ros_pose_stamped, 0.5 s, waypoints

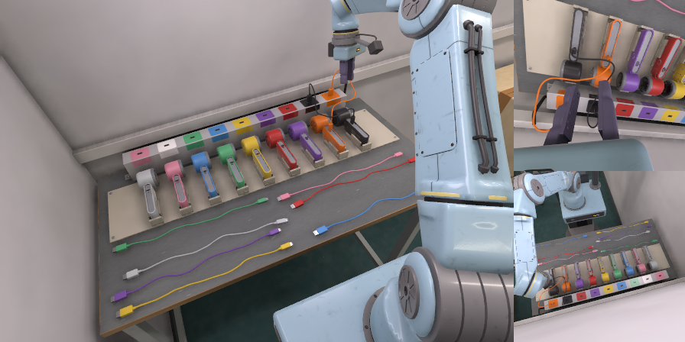R 619 -195 210, -27 4 -96, -44 89 16, 25. Base. Camera 18 260 640, 65 -19 -73, -36 -93 -8
pose: {position: {x: 0.6190, y: -0.1946, z: 0.2104}, orientation: {x: 0.234, y: -0.962, z: -0.051, w: 0.130}}
gripper: {position: 0.0248}
base: {forward: 0.0000, left: 0.0000, turn_left: 0.000}

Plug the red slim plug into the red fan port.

pose: {position: {x: 0.5533, y: -0.2312, z: 0.1748}, orientation: {x: 0.415, y: -0.853, z: 0.028, w: 0.315}}
gripper: {position: 0.0217}
base: {forward: 0.0000, left: -0.0001, turn_left: 0.000}
